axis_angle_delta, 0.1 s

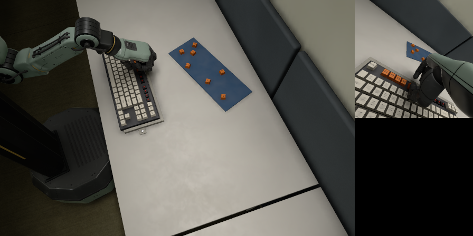R 488 -145 834, 0 0 -100, 97 -25 0, 6, tips 22 39 129, 24 74 131, 8 52 89, -13 48 80. Camera 370 -762 1620, 16 41 -90, 89 -46 -5

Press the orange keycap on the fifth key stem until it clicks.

position: 0.3 -0.4 1.6; rotation: 0.01 0.00 -1.00 0.5; gripper: 0.6; thumb: 0.0 -0.1 0.1; index: 0.0 0.0 0.0; middle: 0.0 0.0 0.0; ring: 0.0 0.0 0.0
